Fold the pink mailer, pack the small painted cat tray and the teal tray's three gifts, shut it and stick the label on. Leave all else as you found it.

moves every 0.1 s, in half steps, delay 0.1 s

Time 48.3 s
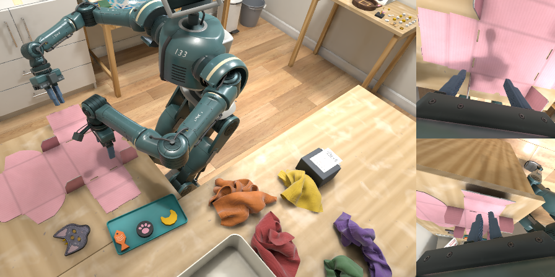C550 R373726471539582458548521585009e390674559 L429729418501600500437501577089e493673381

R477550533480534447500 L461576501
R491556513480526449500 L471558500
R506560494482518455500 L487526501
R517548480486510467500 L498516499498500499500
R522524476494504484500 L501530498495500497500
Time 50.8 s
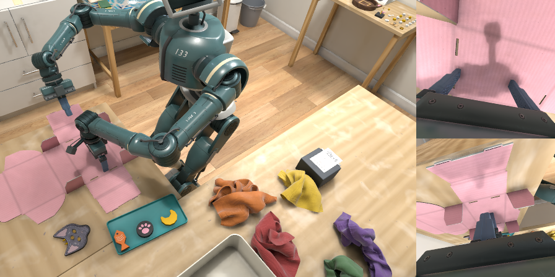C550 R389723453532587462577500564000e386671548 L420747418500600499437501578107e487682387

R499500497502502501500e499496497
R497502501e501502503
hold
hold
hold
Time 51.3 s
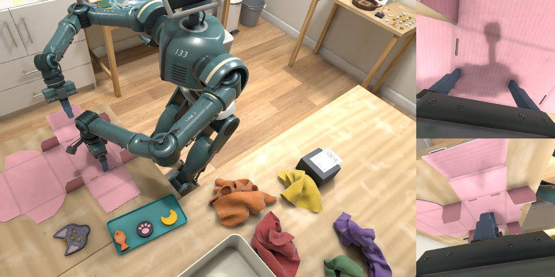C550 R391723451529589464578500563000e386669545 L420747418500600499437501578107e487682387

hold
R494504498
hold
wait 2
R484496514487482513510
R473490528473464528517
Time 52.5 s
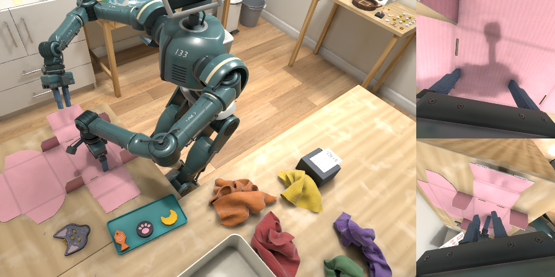C550 R383719460518583448545540580026e390669562 L420747418500600499437501578107e487682387

R471510531476462541506
R471520531479464544500
R471526531482466546506
R471532531483468549500
R472536529483468549506
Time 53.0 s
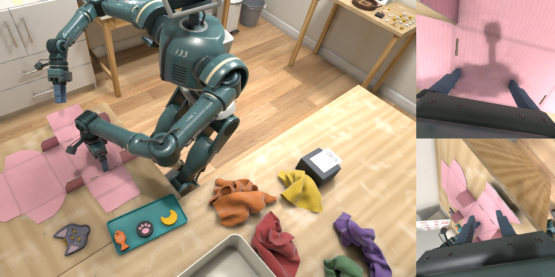C550 R375723470505574433489567574046e396670575 L420747418500600499437501578107e487682387

R478538524484470547500
R485538516486472541500
R500538500491482525500
R511540483
R519540474
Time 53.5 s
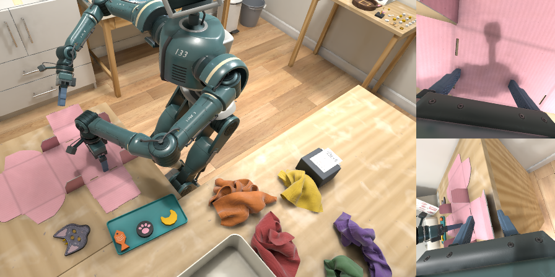C550 R372733473496566425451564559052e401672581 L420747418500600499437501578107e487682387

R518536476501500498486e488512478
R513522484e491502485
R503506492500500500475
R500500496
R499498497500500500480
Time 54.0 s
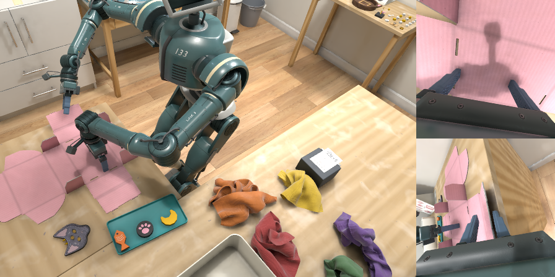C550 R375739469497566425451564559032e398675577 L420747418500600499437501578107e487681387

R499498497
R499498497500500500483
R502498497
hold
R498502499
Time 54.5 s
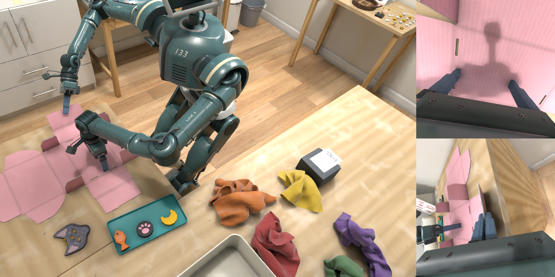C550 R376737468496566425451564559003e398674577 L420747418500600499437501578107e487681387

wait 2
R502492497507500504500
R504482493513500509500
R506474490517500514500
R509472487519500515500
R512470482521498516500
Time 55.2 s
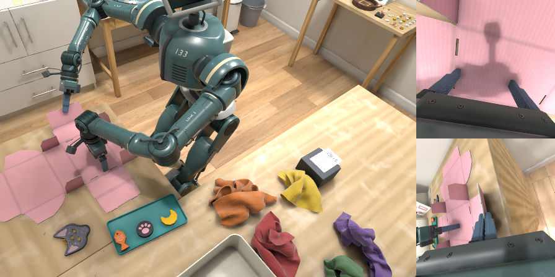C550 R377734467491572431447555565002e397673576 L420747418500600499437501578107e487681387

R514470478522498517500
R519468474522498517500
R521468471524498518500
R524470466523498520500
R526474464524498518500
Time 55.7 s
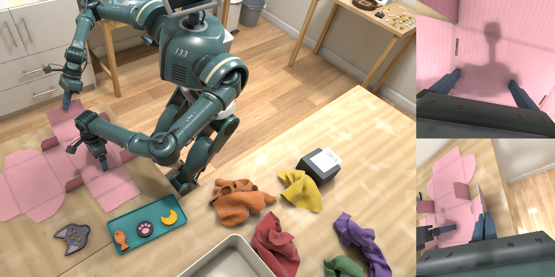C550 R381725463475583450439527575002e391672565 L420747418500600499437501578107e486681387

R528478461522498517500
R530482460522498517500
R532488458521498516500
R532494458521500516500
R532498458521500516500e501488403
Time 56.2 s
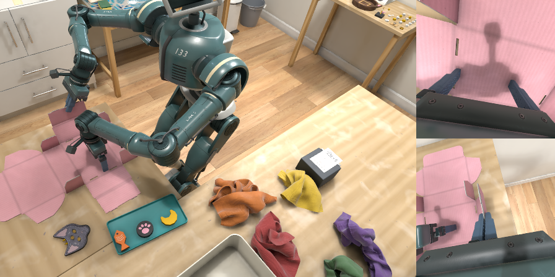C550 R387718455460586469437499578002e385670541 L420747418500600499437501578107e486681387

R529502462517498514500e508484410
R516506475509498508500e506494449
R505508489
hold
hold
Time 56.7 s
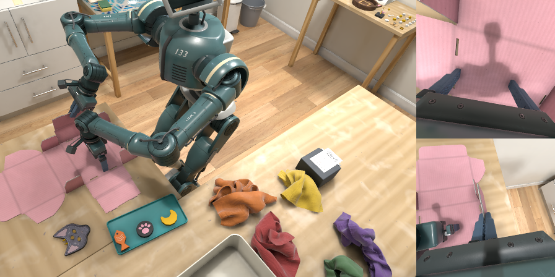C550 R394716447449584483439478576002e386667522 L420747418500600499437501578107e486681387

R499506497498500499510
R499504497498500499513
hold
R499496497500500496513 L507516497496498495487
R503468492504502483500 L519482493499498497500
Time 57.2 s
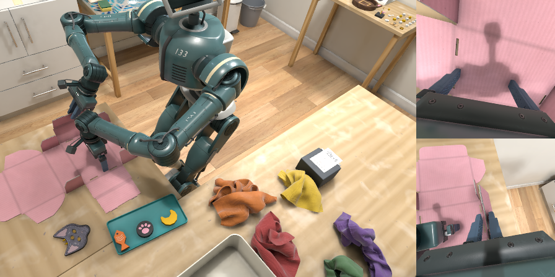C550 R394716447449584482439479576015e386667523 L420747418500600499437501578107e486681387

R511444483506504468517 L535444487503500499474
R524462466509504456500 L545418486
R530496453513504451519 L558424487498500499479
R525530457510504462500 L562436488
R518550469507502478518 L569446489500500500482
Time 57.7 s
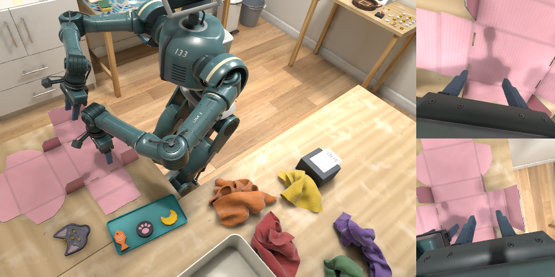C550 R398709440478597490437493577050e387664516 L430733415500600500437500578072e495675379

R512562477505500489500 L580466497
R510566480504500493518 L588488500501500498482
R509568482504500493500 L589504505
R509568482503500492518 L585516512499500497481
R509566482503500492500 L570534521
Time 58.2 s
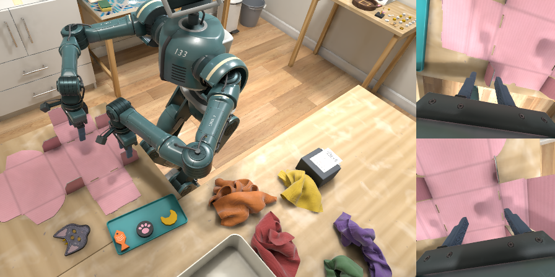C550 R402725433491600496437498578081e390672508 L452725414499600500437499578041e513671371

R511566483504500493518 L552550531500498500481
R511566483504500493500 L536558537
R508562484503500492500 L523558541500500500482
R504538491502500494500 L493550548
R502512497501500498500 L469538549
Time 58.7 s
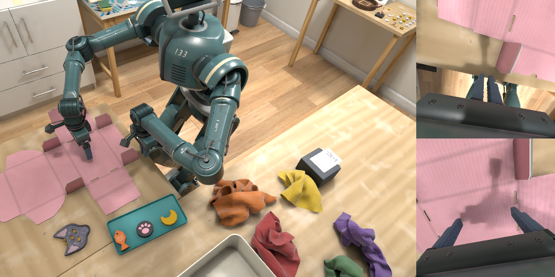C550 R404743428499600499437500578108e395681502 L465738423500600500437500577004e519678371

L475520531
L491506511
hold
hold
hold
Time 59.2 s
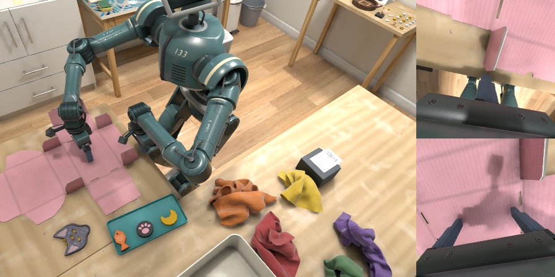C550 R405744427500600500437500578108e395682502 L461743430500600500437500577000e511683374

hold
hold
R502498501
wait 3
R503512499502502501500 L508500488500502500500
R503522499503502502500 L513500480500504500500
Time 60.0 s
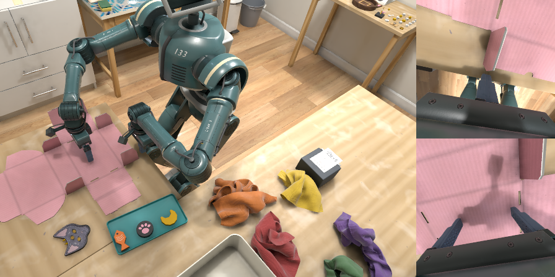C550 R405744427500600500437500578108e395682502 L461743430500600500437500578000e511683374

R504526498504502505500 L510500485
R503526499504502505500
R503530499 L491492492
L484482485
L480476483
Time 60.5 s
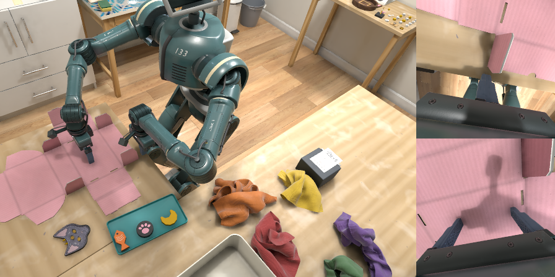C550 R405746427499600500438499578107e396683501 L462742426499600500438500579000e514681373

L482474484
R502528501507502504500 L482470484
L480468483
L474470478
L467470474
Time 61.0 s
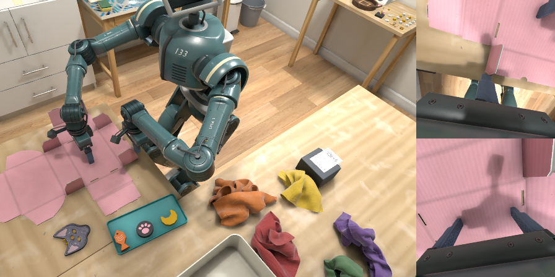C550 R406746427499600499438500578107e396683501 L458734423500600500438500579000e513677372

L463476469500500500500
L460482467
L457488463
L456496462
L454508464
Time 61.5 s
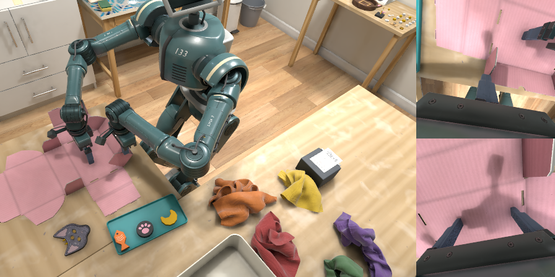C550 R406746427499600499438500579107e396683501 L447728415500600500438500579000e509673373

L456514465
L459518464
L461518468
L474518478
L489516491
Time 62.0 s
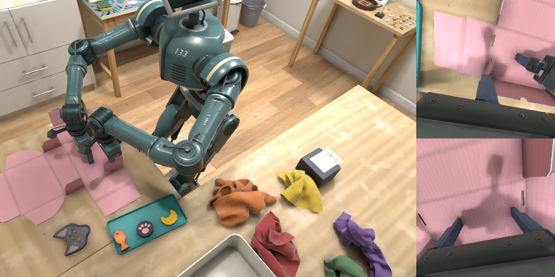C550 R406746427499600499438500579107e396683501 L437730407500600500438500579000e504674375

L498514496
hold
hold
hold
R508490505508502503500
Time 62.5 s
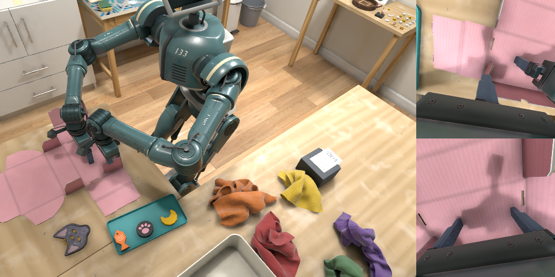C550 R406746427499600499438500579107e396683501 L436731406499600500438500579000e504674375

R517452506506502502500
R519420503499502502500
R521414509
R534430522494500506500
R549450534489500514500
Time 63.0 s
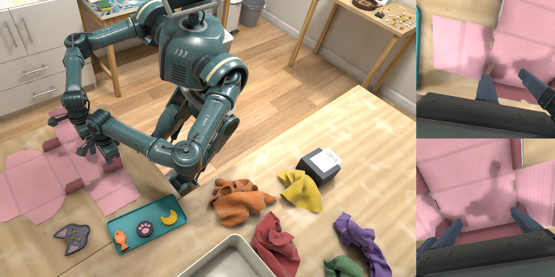C550 R410732428499600499439500580108e394677502 L435731405499600500438500579000e504674375

R556476546486500517500e487498527
R555498545487500516500
R535516527494500510500
R512528508
R503532499
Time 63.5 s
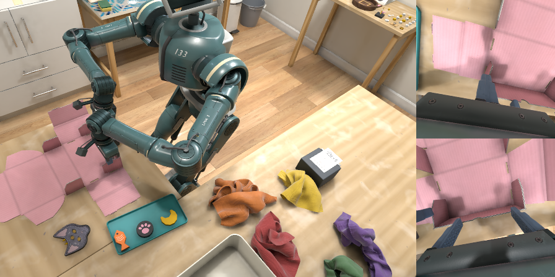C550 R423727438485598489439500580108e391675508 L435731405499600500438500579000e504674375

R500530500 L503504499501498498513
R499528502 L502478489501480498500e502484497
L495452478500462500526e500472496
L476456468500452500500e490478501
L460478462501448498521e478488508
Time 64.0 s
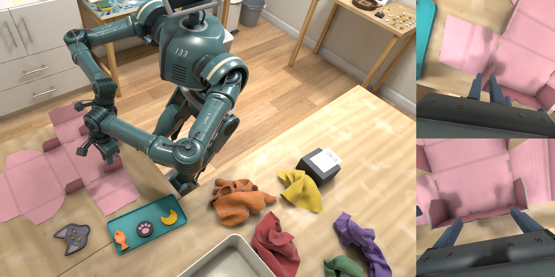C550 R423729438485598488439501580107e391677508 L435724402499600499424500565022e504671374

L449492460501446498500
L448496459500446500517
R498530499506500502500 L449500460500446500500
R498530499511500505500 L450504463500444500517
L456508469500440500500
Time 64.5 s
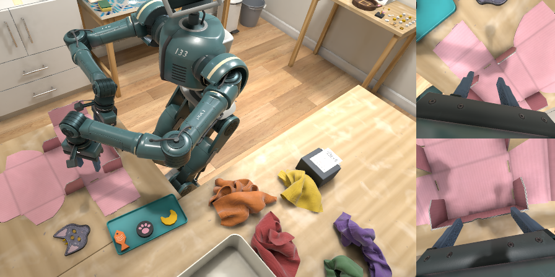C550 R423729438485598488439500580107e391677508 L421722392501600500402500518056e495669378

R499530502509500504500 L462512473500438500515
L465514477500436500500
L466516478499436502515
R499530502 L468518479499438502500
L471518482500444500500
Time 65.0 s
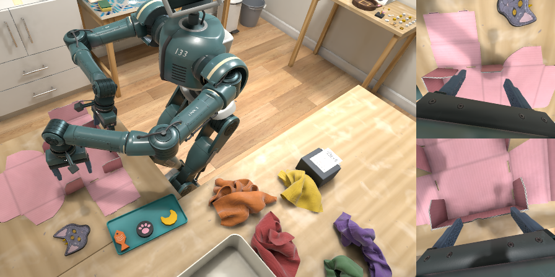C550 R423729438485598489439500579107e391677507 L411725386500600500409500458088e486670384

L480512487500466500500
L491508492500486500500
hold
hold
hold
hold
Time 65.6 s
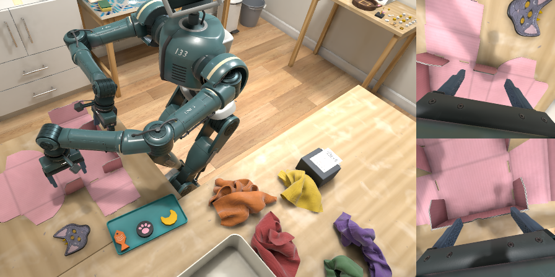C550 R423729438485598488439500579107e391677507 L408727384500600499421500439088e482671388

hold
L498504496
hold
L498504496
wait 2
L499534497
L500566496
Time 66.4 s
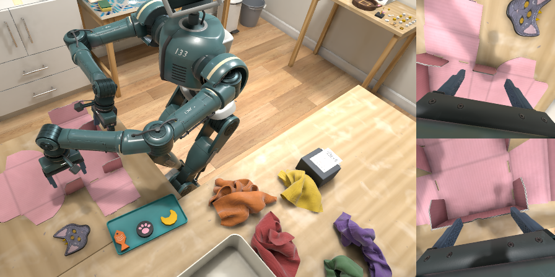C550 R423729438485598488439500579107e391677507 L408727384500600499421500439088e482671388

L500578493
L502568494
L509534501
L515498507
L515480510
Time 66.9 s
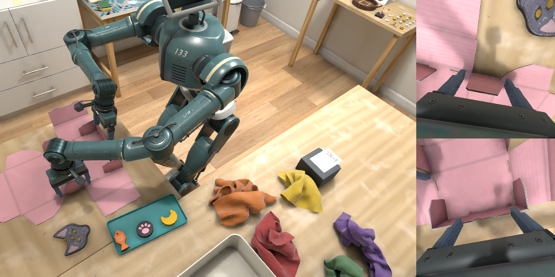C550 R423729438485598489439500579107e391677507 L409742383500600499421500439088e483678389

L514476511502500501497
L515474510
L518474512501500498496
L524474518
L529476521502500497495
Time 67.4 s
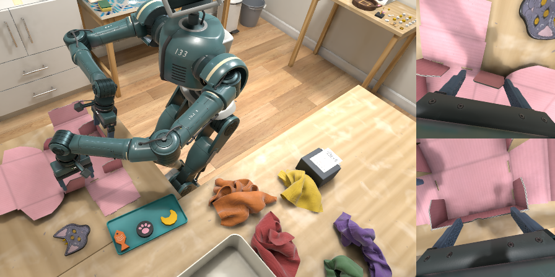C550 R423729438485598489439500579107e391677507 L413735386498600499421498439084e488675384

L534478524
L537484528502500497495
L538490529
L540498530502500497494
L541506529
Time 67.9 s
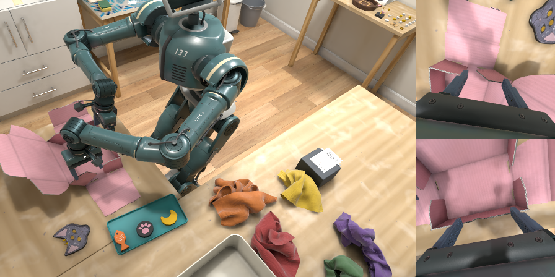C550 R423729438485598488439500579107e391677507 L422728393499600499421498439075e496673379

L538516527502500497489
L528526520
L517532511
L507528504
hold
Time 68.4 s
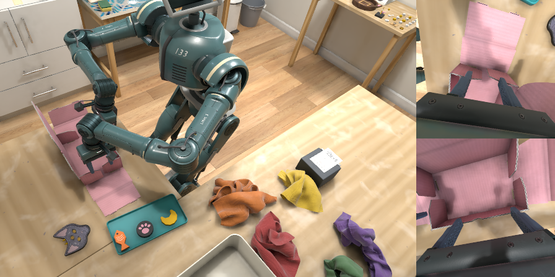C550 R423729438485598488439500579107e391677507 L430730399499600499421498439058e501675376

hold
L498512496508502491500
L498504496513500484500
L495504497510490488500
L494508498506482494500
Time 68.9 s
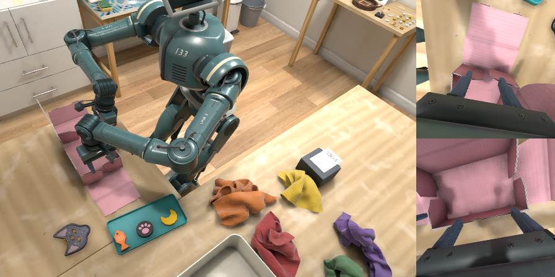C550 R423729438485598488439500579107e391677507 L431730400504600503421504439059e500675377

L496510500502478497500
L494512501501478498500
L496520500495486504500
L499526497490494508500
L500524496494498506500
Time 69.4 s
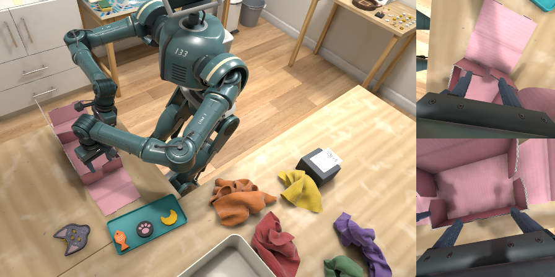C550 R423729438485598488439500579107e391677507 L429730401502600503432504427058e499675377

hold
hold
R496502502507500500500
R492474505505500496486
R475448513504500493500
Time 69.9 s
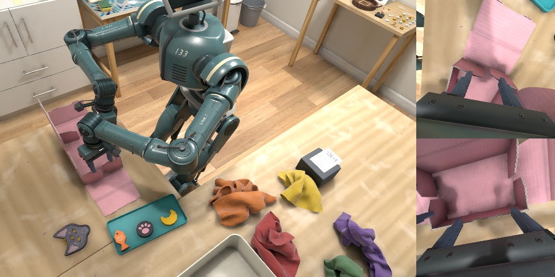C550 R423729438486598489439500579108e391677508 L430731401499600500432499427058e501675377

R461438520509500489474
R453440525513500487500
R449442527511500486480
R443452533506500487500
R438464541500500486489
